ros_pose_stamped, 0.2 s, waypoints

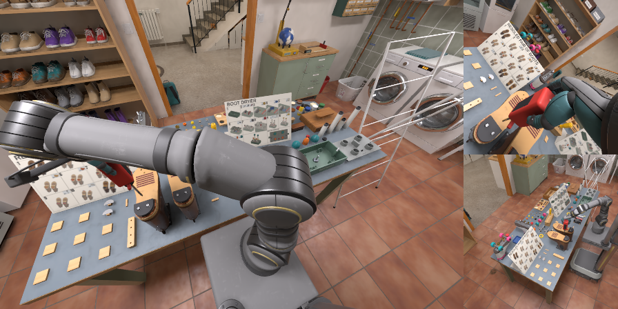R 346 333 417, 0 0 -100, 98 19 0, 36, tips 11 15 104, 17 64 105, 3 64 106. Base. Head -22 50. Camera 11 131 741, 60 -24 -77, -37 -93 0
pose: {position: {x: 0.3460, y: 0.3332, z: 0.4174}, orientation: {x: -0.636, y: -0.771, z: 0.000, w: 0.000}}
gripper: {position: 0.0361}
thumb: {thumb_x: 0.0113, thumb_y: 0.0150, thumb_z: 0.1043}
index: {index_x: 0.0174, index_y: 0.0636, index_z: 0.1054}
middle: {middle_x: 0.0029, middle_y: 0.0639, middle_z: 0.1055}
base: {forward: 0.0000, left: 0.0000, turn_left: 0.000}
head: {pan: -0.382, tilt: 0.872}

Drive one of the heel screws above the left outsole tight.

pose: {position: {x: 0.3168, y: 0.3514, z: 0.4157}, orientation: {x: -0.633, y: -0.774, z: 0.002, w: 0.004}}
gripper: {position: 0.0211}
thumb: {thumb_x: 0.0129, thumb_y: 0.0419, thumb_z: 0.0964}
index: {index_x: 0.0169, index_y: 0.0475, index_z: 0.1011}
middle: {middle_x: 0.0035, middle_y: 0.0520, middle_z: 0.1020}
base: {forward: 0.0000, left: -0.0001, turn_left: 0.000}
head: {pan: -0.382, tilt: 0.871}
